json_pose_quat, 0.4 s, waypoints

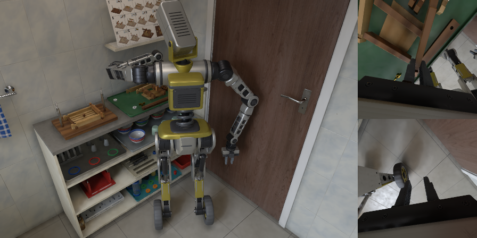R 80 -331 466, 0 0 -100, 0 -100 0, 30. L 389 125 936, 0 -1 -100, -56 -83 0, 11. Base. Camera -1273 161 1743, 83 -9 -55, -11 -99 0
{"right": {"position": [0.080, -0.331, 0.466], "rotation": [0.001, 1.000, 0.000, 0.001], "gripper": 0.030}, "left": {"position": [0.389, 0.125, 0.936], "rotation": [0.002, 0.955, -0.296, 0.003], "gripper": 0.011}, "base": [0.000, 0.000, 0.000]}

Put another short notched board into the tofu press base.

{"right": {"position": [0.080, -0.330, 0.466]}, "left": {"position": [0.339, 0.256, 0.992], "rotation": [0.000, 0.987, -0.160, 0.000], "gripper": 0.000}}
